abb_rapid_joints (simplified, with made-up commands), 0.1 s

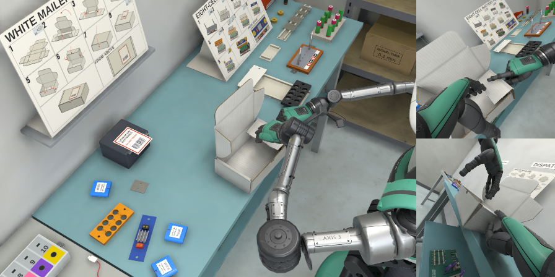R joints 27 60 -43 107 117 -19 -64, 502 -129 848, 34 46 -82, 49 66 57, 0, tips 30 83 87, 21 145 95, 5 40 64, -10 38 59, -22 38 54. L joints 85 40 -81 119 56 -68 64, 459 -11 956, -7 -16 -98, -93 36 1, 89, tips 15 6 125, 21 -99 126, 4 -99 126, -12 -99 121, -27 -96 107. Torso joints 246. Base. Camera 143 902 2062, 35 -56 -75, -85 -52 -1
T_ROB_R: MoveAbsJ [26.7,59.8,-42.8,106.7,116.5,-19.5,-64.1], v10, fine, tool0;
T_ROB_R: g_MoveTo 0.0;
T_ROB_R: Set_thumb [29.5,83.1,87.2];
T_ROB_R: Set_index [21.1,144.8,94.8];
T_ROB_R: Set_middle [5.4,39.7,64.2];
T_ROB_R: Set_ring [-10.0,37.8,58.7];
T_ROB_R: Set_little [-22.1,37.6,54.4];
T_ROB_L: MoveAbsJ [85.2,39.8,-81.1,118.7,55.9,-68.4,64.1], v10, fine, tool0;
T_ROB_L: g_MoveTo 89.4;
T_ROB_L: Set_thumb [14.9,5.5,124.5];
T_ROB_L: Set_index [20.7,-98.9,126.0];
T_ROB_L: Set_middle [3.7,-98.8,125.5];
T_ROB_L: Set_ring [-12.3,-99.4,121.4];
T_ROB_L: Set_little [-26.8,-95.8,106.5];
Set_torso [245.7];
Set_base [0.0,0.0,0.0];

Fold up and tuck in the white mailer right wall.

T_ROB_R: MoveAbsJ [27.1,59.9,-43.3,106.5,116.1,-19.4,-63.4], v20, fine, tool0;
T_ROB_R: Set_thumb [30.5,79.1,88.2];
T_ROB_R: Set_index [30.1,134.8,104.8];
T_ROB_R: Set_middle [5.4,39.7,64.1];
T_ROB_R: Set_ring [-10.1,37.2,59.3];
T_ROB_R: Set_little [-21.3,37.7,54.3];
T_ROB_L: MoveAbsJ [84.1,37.1,-81.2,119.2,52.7,-70.4,70.9], v150, fine, tool0;
T_ROB_L: g_MoveTo 88.9;
T_ROB_L: Set_thumb [14.6,4.7,124.6];
T_ROB_L: Set_middle [3.7,-98.8,125.6];
T_ROB_L: Set_ring [-12.3,-99.1,121.3];
T_ROB_L: Set_little [-27.5,-99.2,104.6];
Set_base [0.1,-0.1,0.0];
